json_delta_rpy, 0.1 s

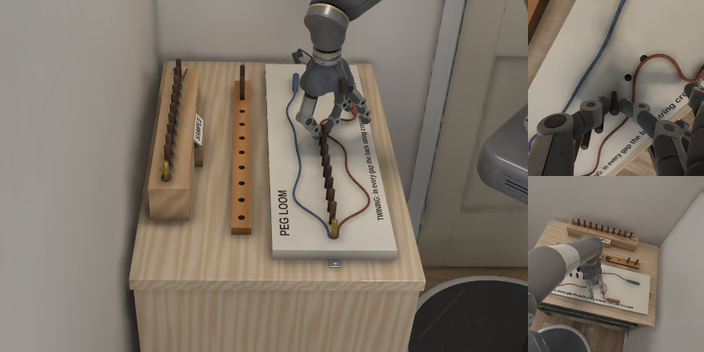R 488 242 875, -1 -4 -100, -23 -97 4, 8, tips 0 -19 177, 30 99 174, 0 12 178, -30 99 174. Base. Camera -327 1425 1862, 50 -60 -62, -76 -65 2

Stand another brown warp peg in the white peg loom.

{"arm": {"grip": 0.80, "thumb": {"thumb_x": 0.0, "thumb_y": -15.4, "thumb_z": -2.6}, "index": {"index_x": 0.0, "index_y": 2.8, "index_z": -2.6}, "middle": {"middle_x": 0.0, "middle_y": 17.6, "middle_z": -1.4}, "ring": {"ring_x": 0.0, "ring_y": 5.0, "ring_z": -4.0}}}
